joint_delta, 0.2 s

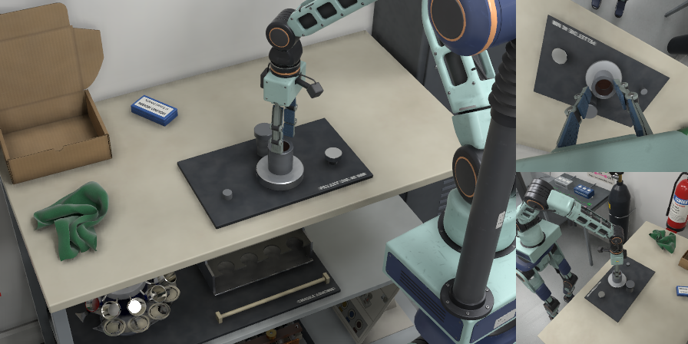R joints 14 42 32 98 -28 49 -2, 543 83 127, 0 0 -100, -53 85 0, 53. Torso joints 439. Base. Camera -677 949 1353, 62 -41 -67, -55 -84 0

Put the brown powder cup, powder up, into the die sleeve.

R544474501523515499530526 B500500500
